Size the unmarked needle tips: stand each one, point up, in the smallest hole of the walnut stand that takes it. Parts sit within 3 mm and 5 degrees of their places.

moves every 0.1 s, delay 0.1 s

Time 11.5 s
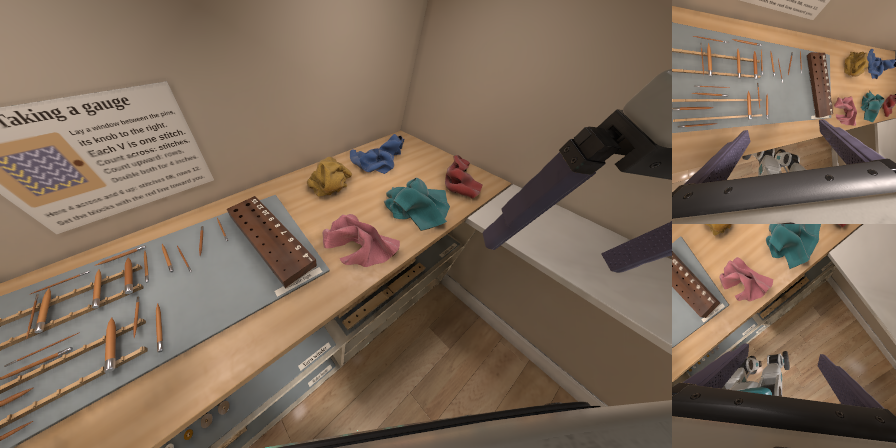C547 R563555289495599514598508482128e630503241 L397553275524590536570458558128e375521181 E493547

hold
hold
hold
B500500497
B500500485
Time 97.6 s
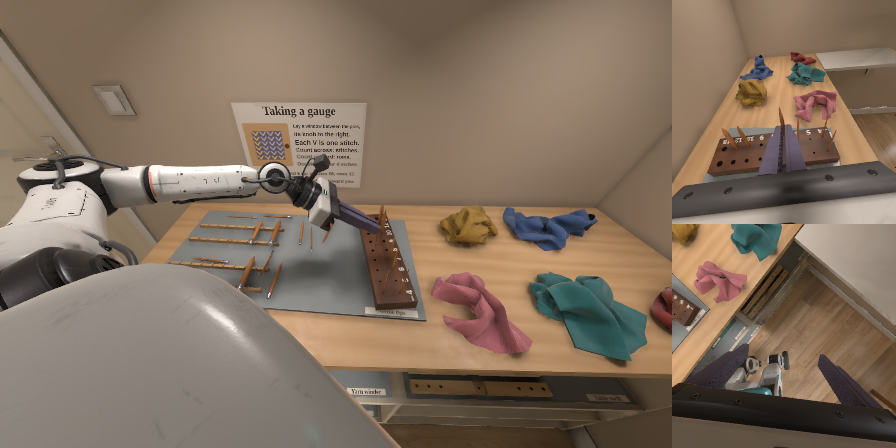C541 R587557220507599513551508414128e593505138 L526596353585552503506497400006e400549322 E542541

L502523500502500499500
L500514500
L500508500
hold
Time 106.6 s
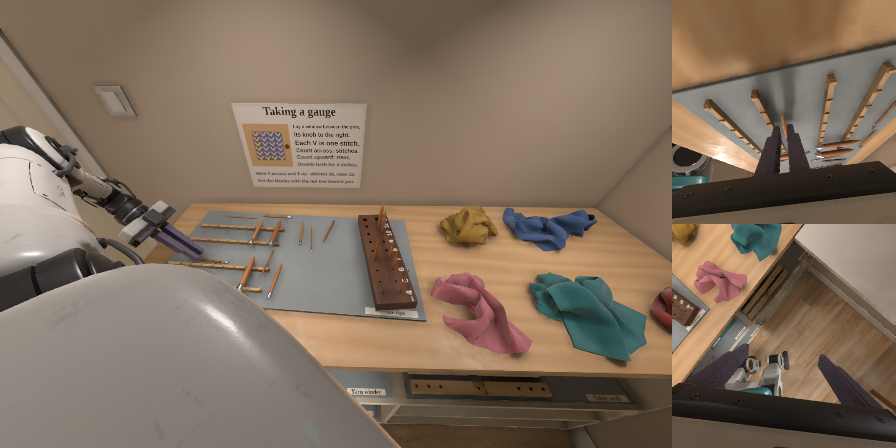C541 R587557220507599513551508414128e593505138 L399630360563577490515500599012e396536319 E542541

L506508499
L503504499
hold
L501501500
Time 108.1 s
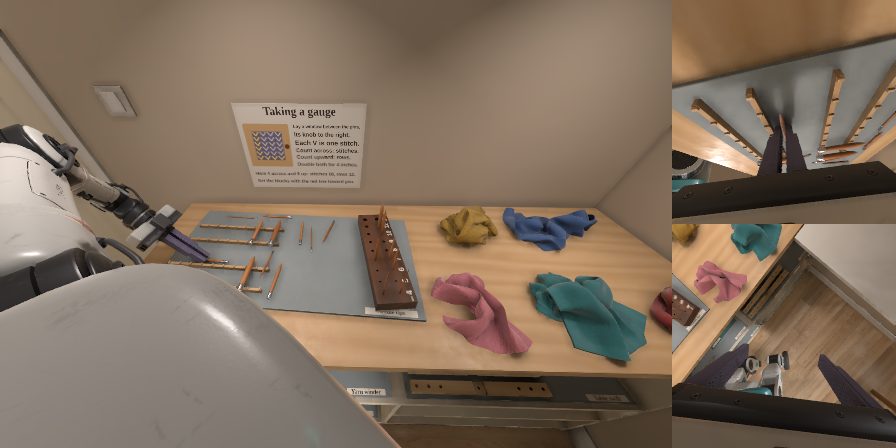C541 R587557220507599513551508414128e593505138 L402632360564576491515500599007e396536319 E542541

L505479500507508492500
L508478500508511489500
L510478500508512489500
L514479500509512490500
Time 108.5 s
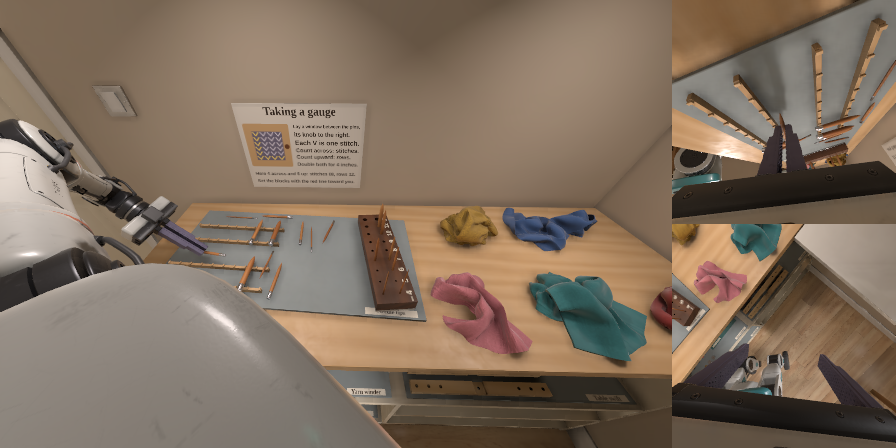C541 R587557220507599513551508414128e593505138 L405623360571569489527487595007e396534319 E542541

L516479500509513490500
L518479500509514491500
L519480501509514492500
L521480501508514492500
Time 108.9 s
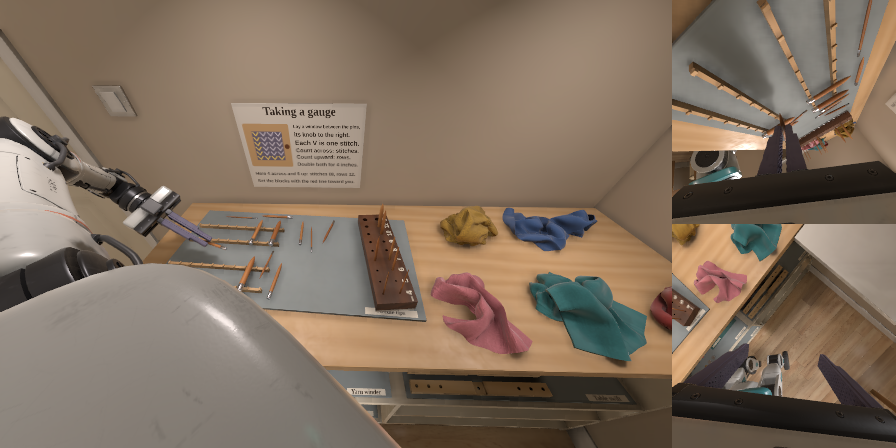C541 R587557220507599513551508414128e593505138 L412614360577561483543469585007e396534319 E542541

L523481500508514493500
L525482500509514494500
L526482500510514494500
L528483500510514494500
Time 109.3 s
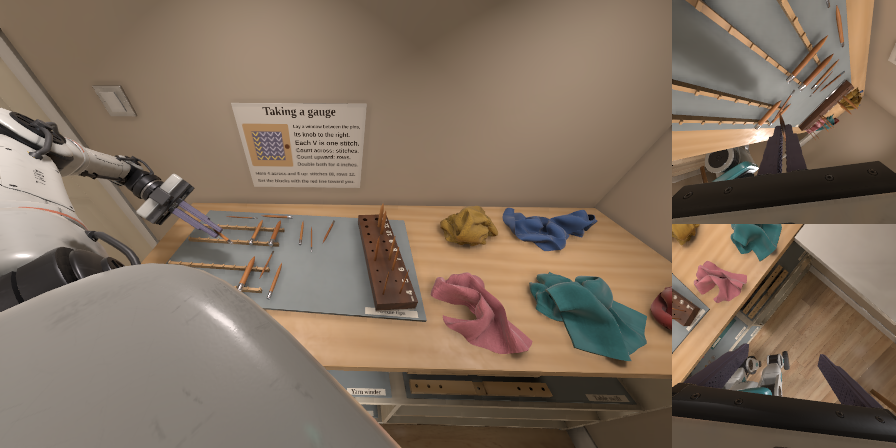C541 R587557220507599513551508414128e593505138 L422606360579556474556454569007e396531319 E542541

L529484501510514495500
L530484501510515496500
L531484501510514496500
L532485501511514496500
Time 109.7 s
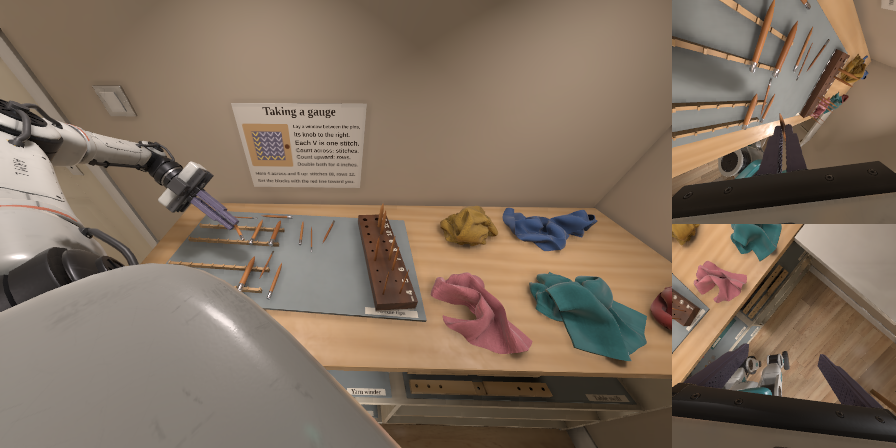C541 R587557220507599513551508414128e593505138 L435598360575555465566441547007e397527318 E542541

L533487501511514497500
L534487501511513497500
L535488501512513497500
L536489501512513497500
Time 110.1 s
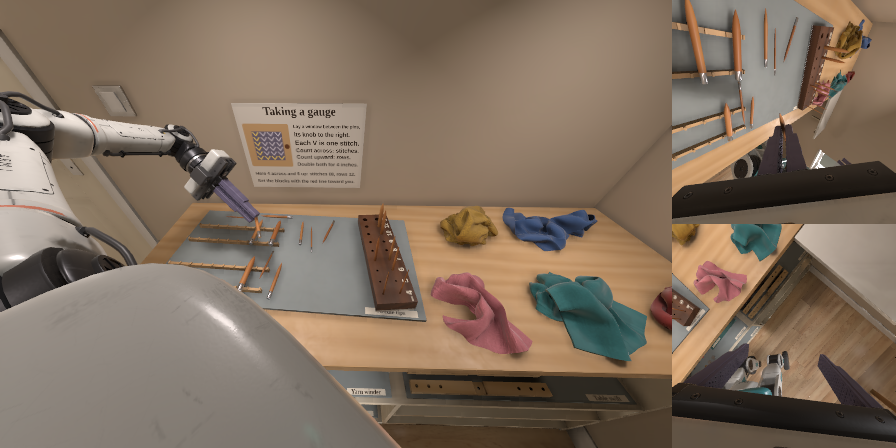C541 R587557220507599513551508414128e593505138 L450593360570559459570432521007e397526318 E542541

L536490501512512497500
L536491501513512496500
L536491501513512496500
L537492500513513497500
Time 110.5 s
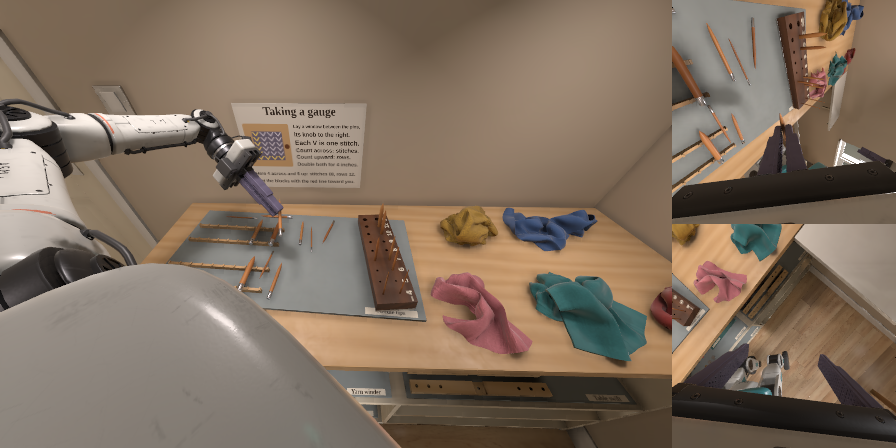C541 R587557220507599513551508414128e593505138 L466588361564564458568427494007e397530320 E542541

L536493501513512497500
L535494503513510496500
L536495502514510496500
L536496501514511496500
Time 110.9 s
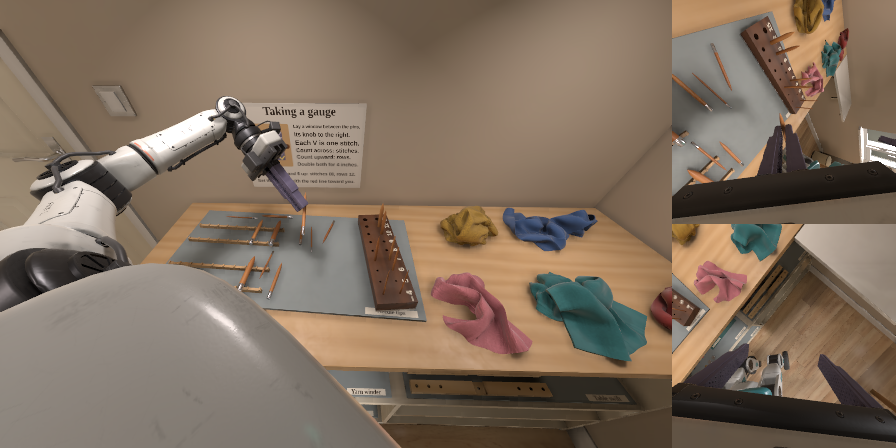C541 R587557220507599513551508414128e593505138 L482585361560569460561428467007e402550324 E542541

L536497501514511496500
L535498501514511495500
L534499501514511495500
L533500501514510495500
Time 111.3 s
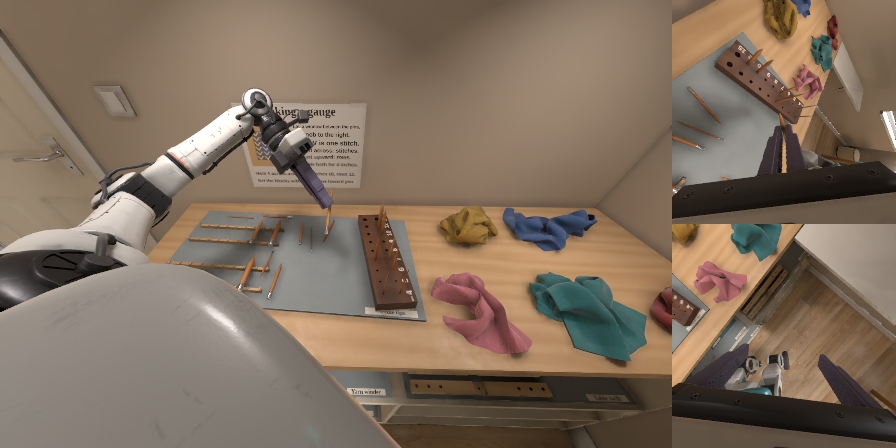C541 R587557220507599513551508414128e593505138 L498584362558574465549435442007e413559329 E542541

L532501501514510495500
L531502501514510494500
L530504501514510493500
L528505501513510493500
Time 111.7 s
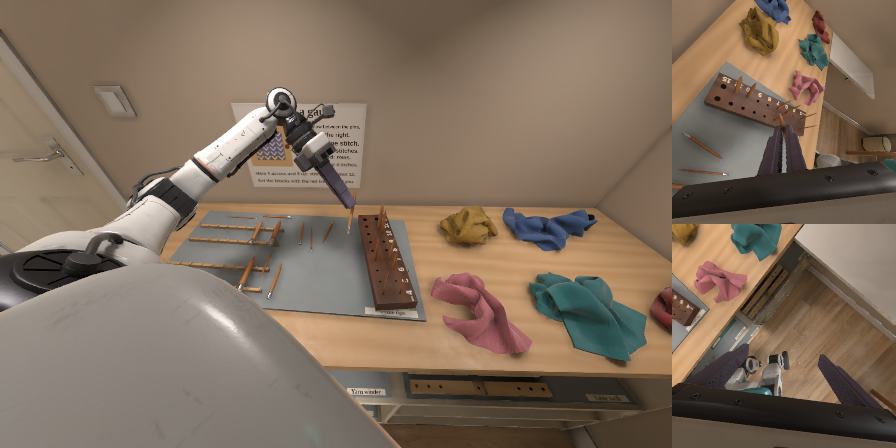C541 R587557220507599513551508414128e593505138 L512585362559576472533446423007e421563333 E542541

L526505501513510493500
L525506501514510493500
L524508501514510493500
L522510501513511493500e511513499
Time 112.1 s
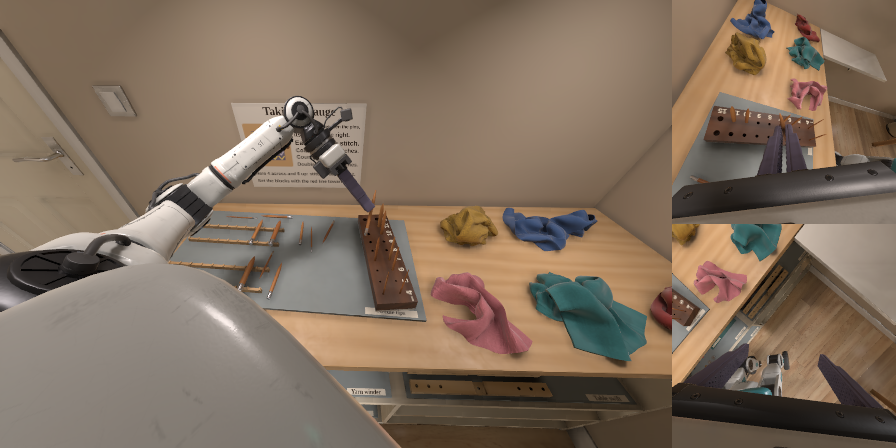C541 R587557220507599513551508414128e593505138 L523587362563575478515461409007e427567334 E542541

L520511500512511492500
L518511500512510492500
L515512501512510492500
L513514500512511491500
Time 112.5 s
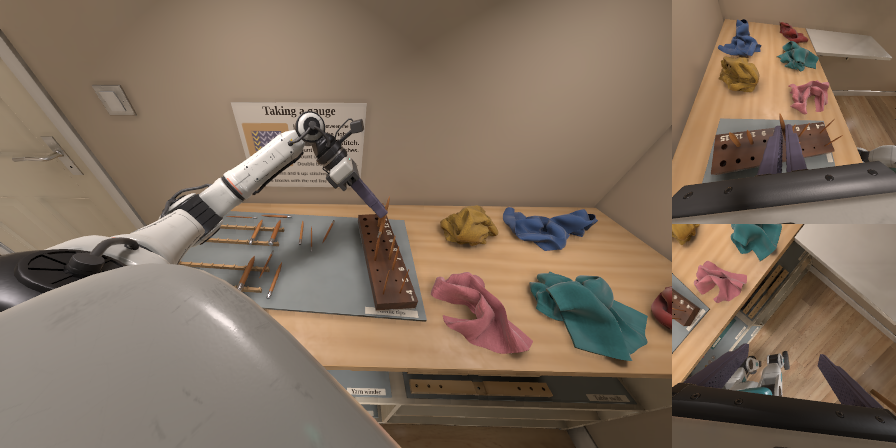C541 R587557220507599513551508414128e593505138 L532592363568571481496479402007e431571333 E542541

L511514501511510492500
L506509500506506495500
hold
L500500500501500500500
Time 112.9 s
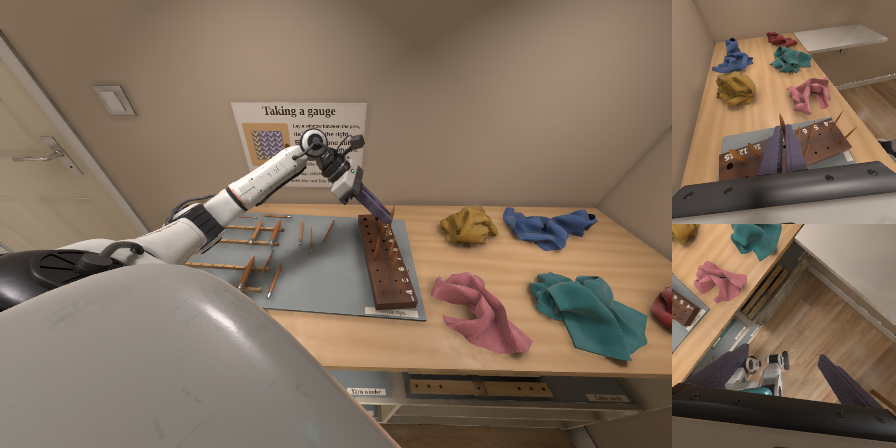C541 R587557220507599513551508414128e593505138 L536597363572567481482492402007e431576331 E542541

hold
hold
L502508500503504497500
L504516500506508495500
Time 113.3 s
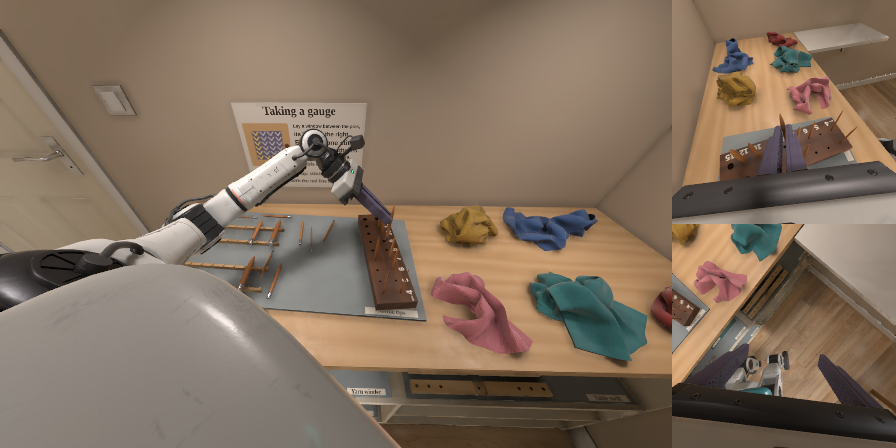C541 R587557220507599513551508414128e593505138 L536597363572567482482494402007e431576331 E542541

L504516500505505496500
L502511500
L500508500
L500505500
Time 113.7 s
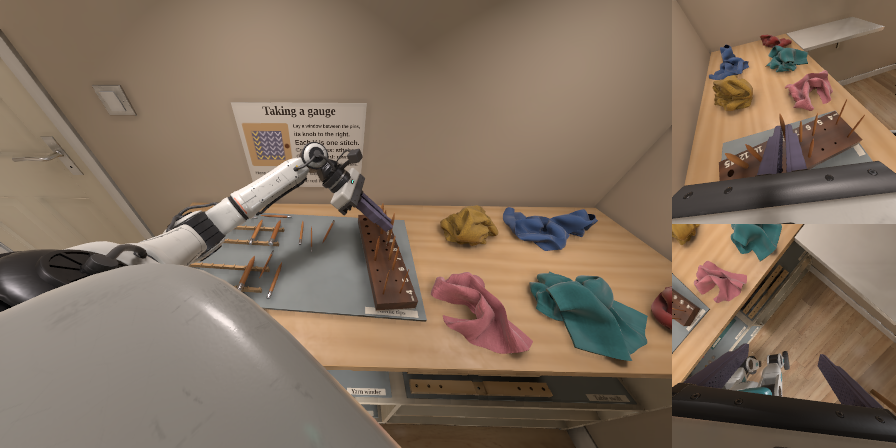C541 R587557220507599513551508414128e593505138 L537603363574564481475500403007e431579329 E542541

L500503500
L500501500
hold
hold
L501504500
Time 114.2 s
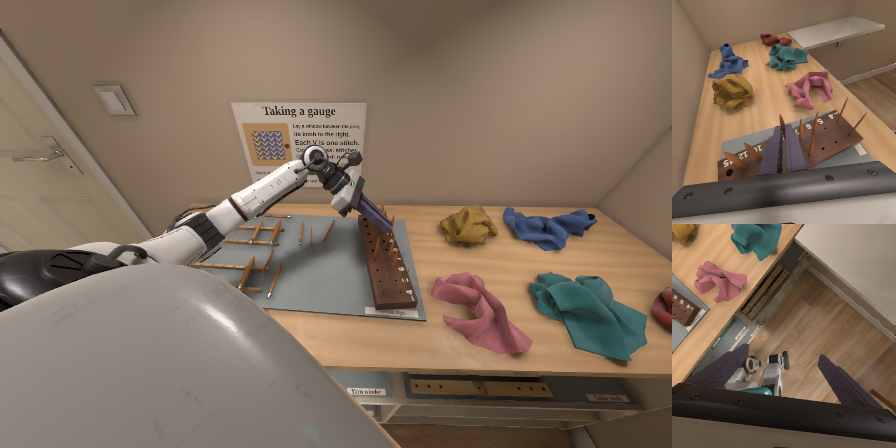C541 R587557220507599513551508414128e593505138 L537604363574564481476500403007e431579329 E542541

L501508500
L500508500
L500506500
L500507500
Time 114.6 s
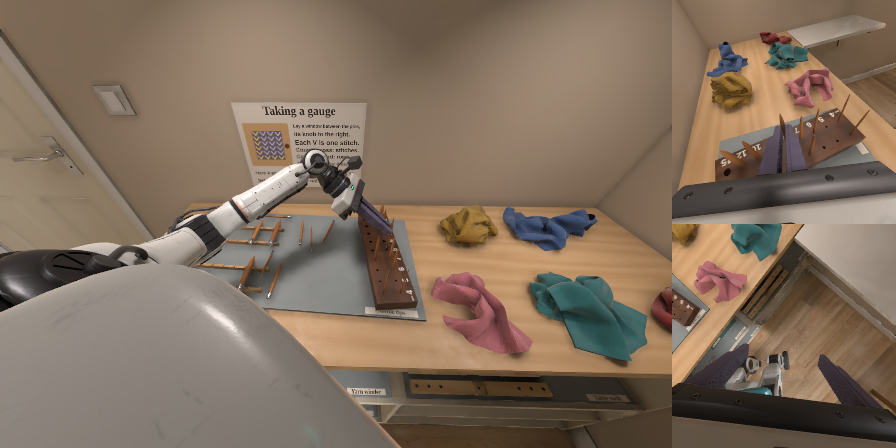C541 R587557220507599513551508414128e593505138 L537607363574564481476500403007e431580328 E542541

L500507500
L500505500
hold
hold
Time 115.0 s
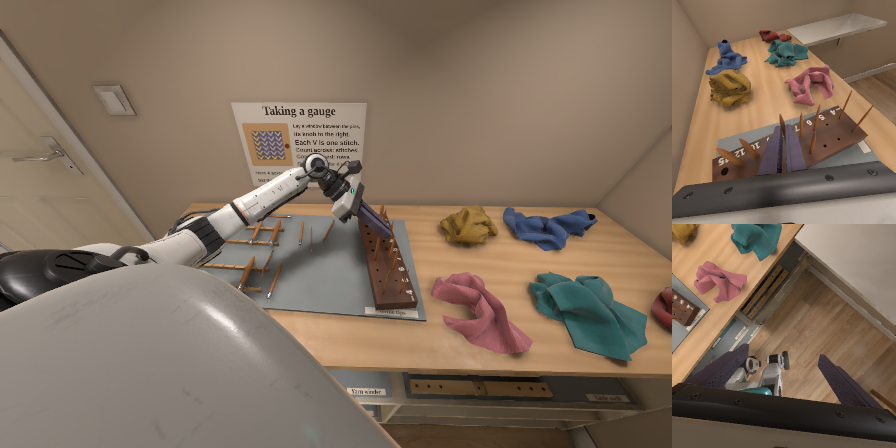C541 R587557220507599513551508414128e593505138 L537609363574564481476500403007e431581328 E542541

hold
L500506500
L500512500
L500512500
L500508500500501500511
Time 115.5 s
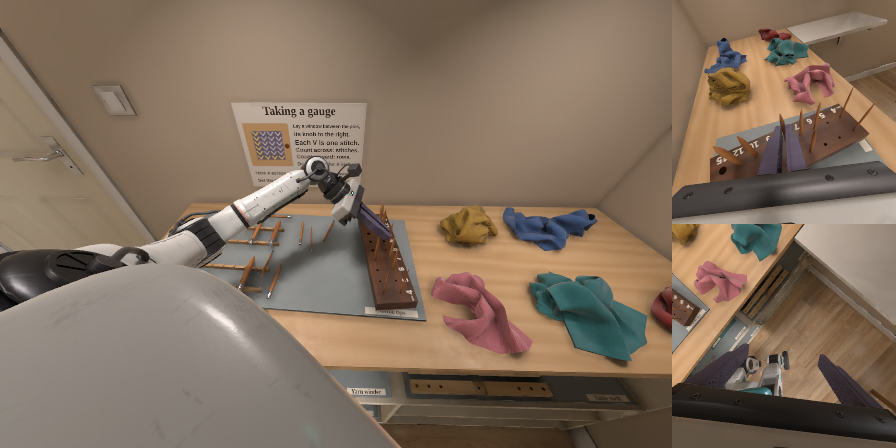C541 R587557220507599513551508414128e593505138 L537612363574564481475500403007e431582327 E542541

hold
L500501500
hold
hold
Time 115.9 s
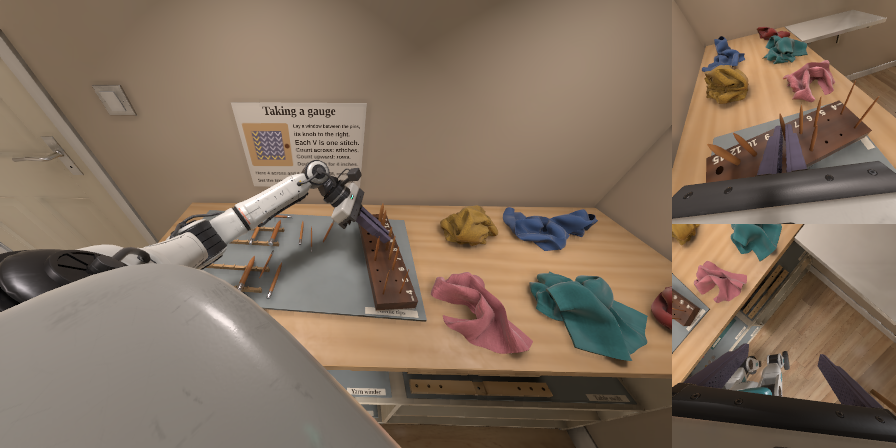C541 R587557220507599513551508414128e593505138 L537614363574564480474500403010e432582327 E542541

hold
hold
hold
L495496501
L490491502
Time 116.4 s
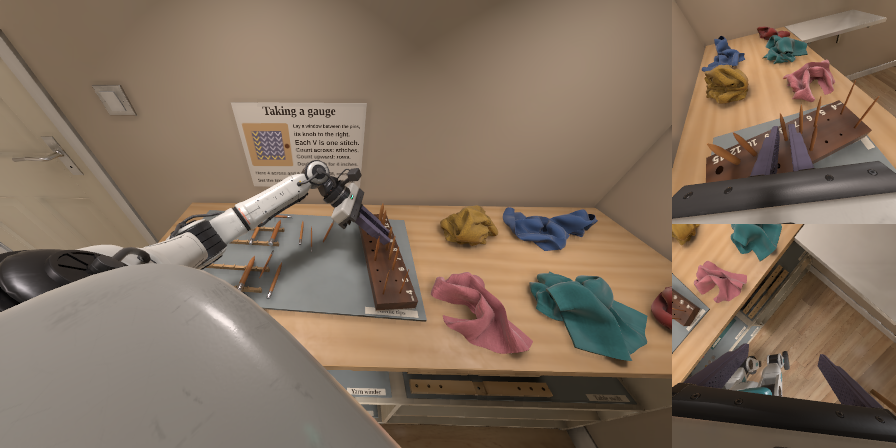C541 R587557220507599513551508414128e593505138 L537614363574564481475500403018e432582327 E542541

L486487503
L484485504
L487485504499498502500
L493487502497496505500
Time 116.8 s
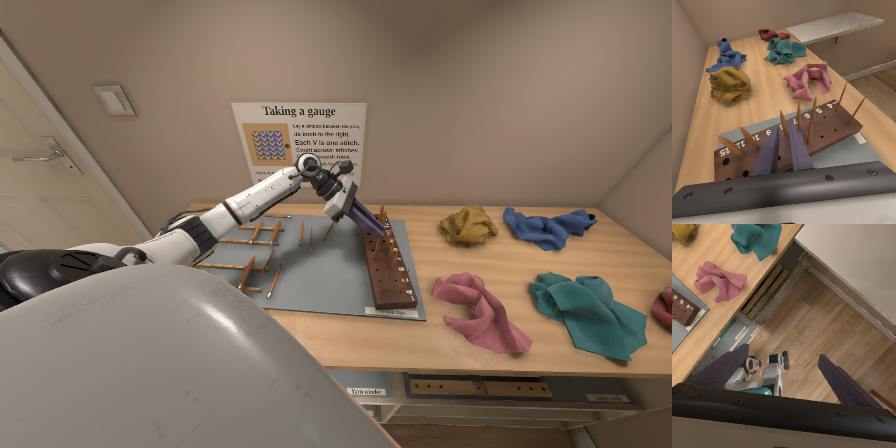C541 R587557220507599513551508414128e593505138 L531609364574564481475500403018e427580327 E542541

L495485502494494509500
L492483503492491511500
L489483504492490512500
L487486504491490512500
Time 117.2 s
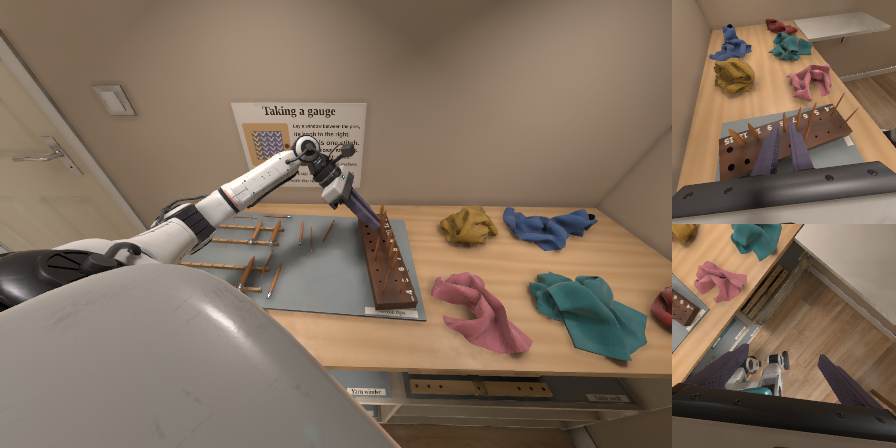C541 R587557220507599513551508414128e593505138 L528602365568571482485490402018e427574330 E542541

L486487506491489511500
L485490507491489511500
L484492507490489510500
L484493507490488510500
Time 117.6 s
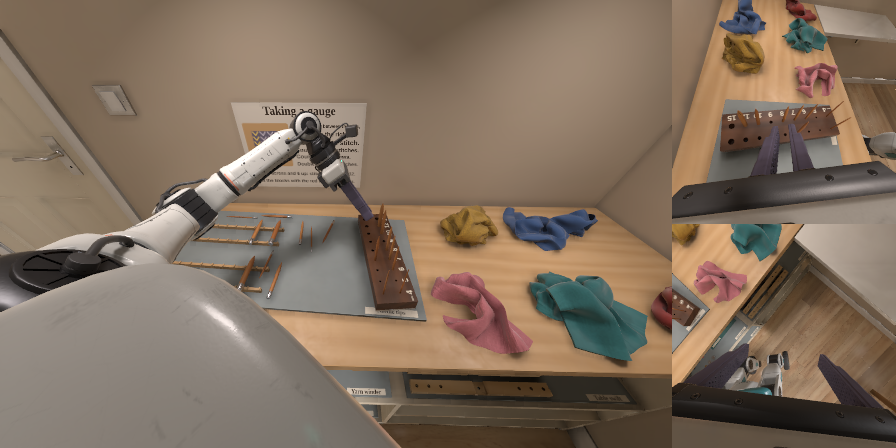C541 R587557220507599513551508414128e593505138 L522597368557580482504476403018e429568334 E542541

L483495507491487510500
L482497508492487509500
L481499509492487509500
L480501509492486509500
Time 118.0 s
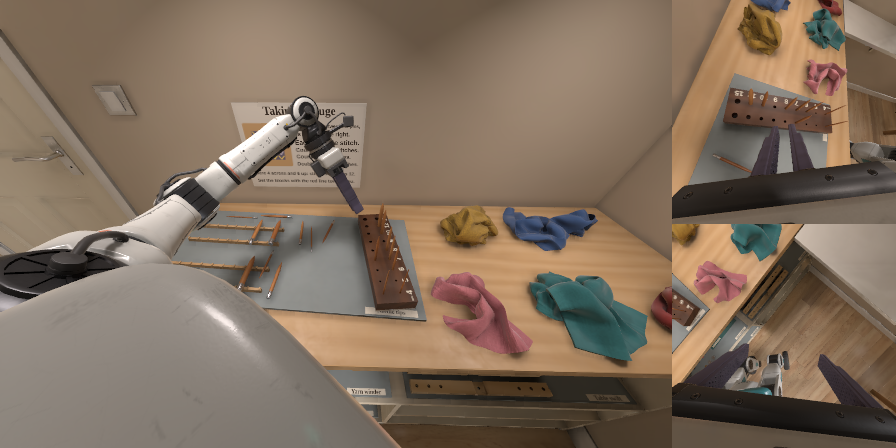C541 R587557220507599513551508414128e593505138 L514594371549585481527464411018e430564336 E542541

L480503509492486508500
L480504509493486508500
L480506509493485508500
L480507509494485508500
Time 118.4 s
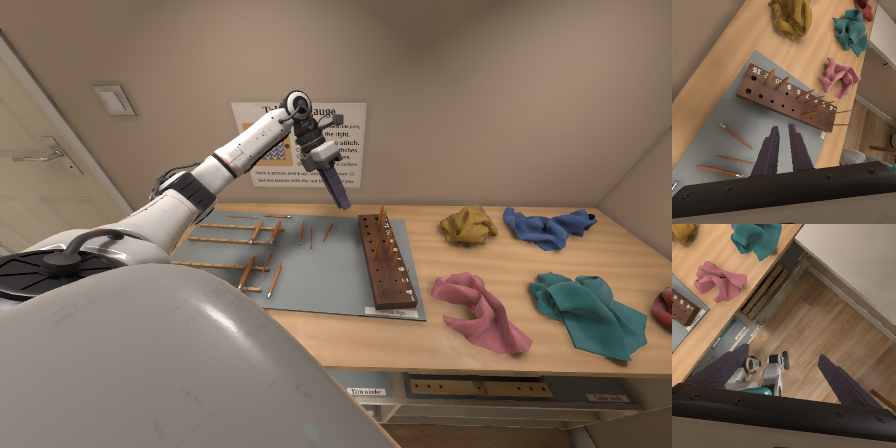C541 R587557220507599513551508414128e593505138 L505595375542588480550459424018e429561336 E542541

L480508509494485509500
L481509509495485509500e500500500
L482510509496485508500
L482512508496485508500
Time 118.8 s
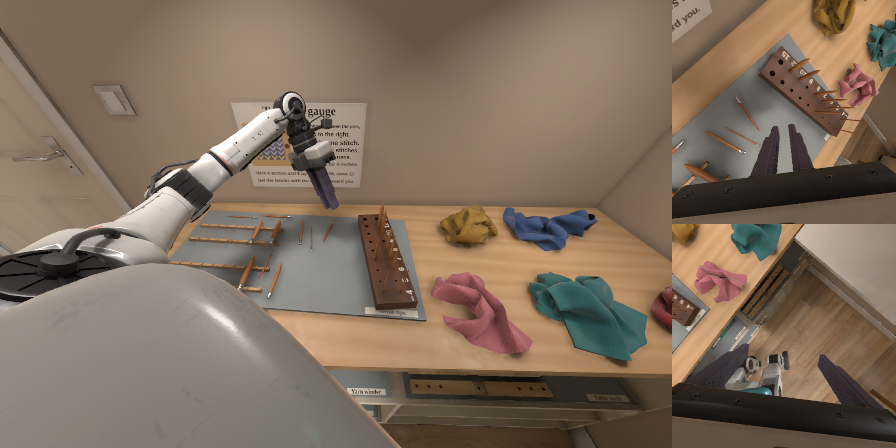C541 R587557220507599513551508414128e593505138 L497599379535592481571460442018e428560336 E542541

L482513508496485509500
L483514507496485509500
L485515507497485509500
L485517506497485510500
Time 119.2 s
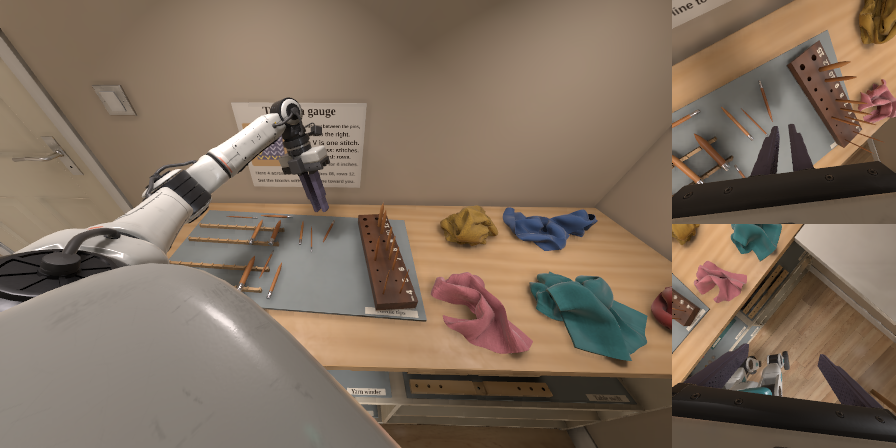C541 R587557220507599513551508414128e593505138 L490603382529594482585466460018e427560336 E542541

L487517505498485511500
L488517505498485511500
L490518504498486511500
L491519503498486511500
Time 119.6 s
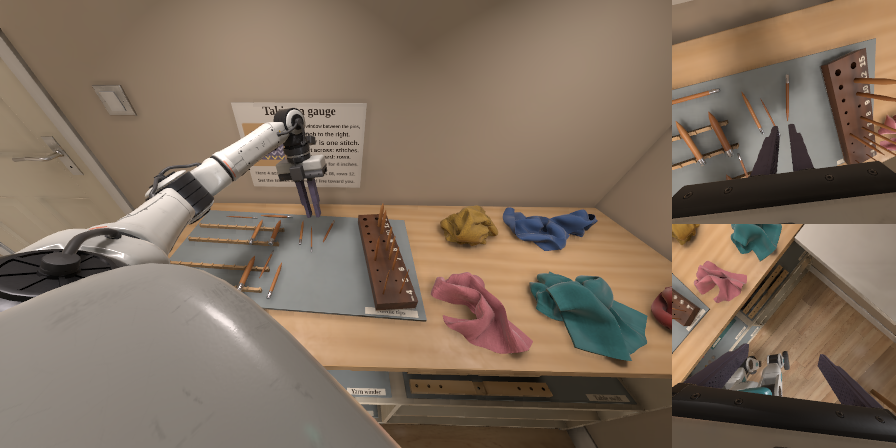C541 R587557220507599513551508414128e593505138 L483612385517597484597481485018e429561336 E542541

L493519502499486512500
L495519501499488511500
L498516501499493507500
L499512500
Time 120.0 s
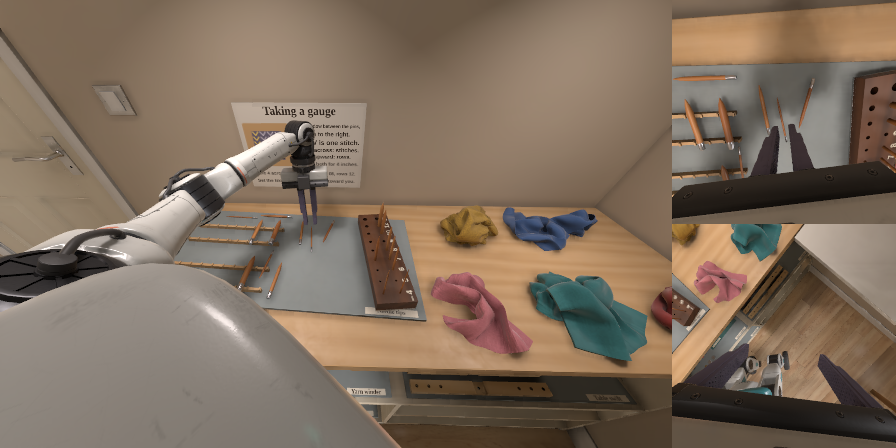C541 R587557220507599513551508414128e593505138 L480620386503598483600498506018e434563337 E542541

L499508499
L500505499
hold
L500501500
